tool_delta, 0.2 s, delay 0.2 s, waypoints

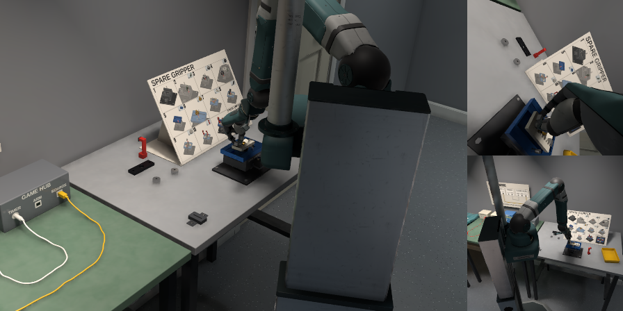R 64 901 1708, 21 95 21, -80 4 60, 0, tips 15 38 125, 16 61 125, 7 44 66. Base. Camera 1017, 3 49 87, 100 -6 0

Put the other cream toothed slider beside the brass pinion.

R504500510500500500501t500505499i500495499m500500499 B499500500
